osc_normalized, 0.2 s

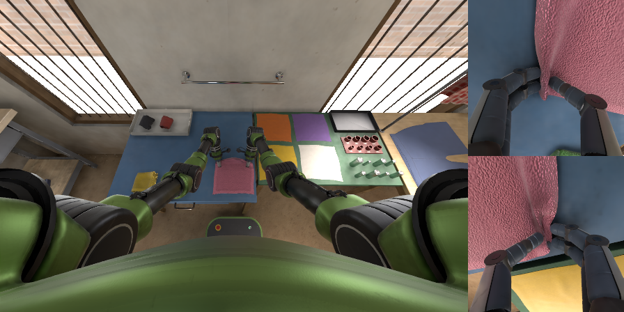R 524 -91 775, 0 4 -100, 98 -21 -1, 10, tips 0 -12 142, 12 15 145, -12 14 144. L 523 98 775, 0 -4 -100, -98 -21 1, 10, tips 0 12 142, 12 -16 145, -12 -14 145. Base. Head 0 63. Camera 97 0 1705, 45 0 -89, 0 -100 0

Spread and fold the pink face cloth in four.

[0.000, 0.000, 0.000, 0.000, 0.000, 0.000, 0.74, 0.000, -0.015, 0.012, 0.000, 0.006, 0.004, 0.000, 0.011, 0.008, 0.000, 0.000, 0.000, 0.000, 0.000, 0.000, 0.76, 0.000, 0.000, 0.000, 0.000, 0.000, 0.000, 0.000, 0.000, 0.000, 0.000, 0.000, 0.000, 0.000, 0.000]
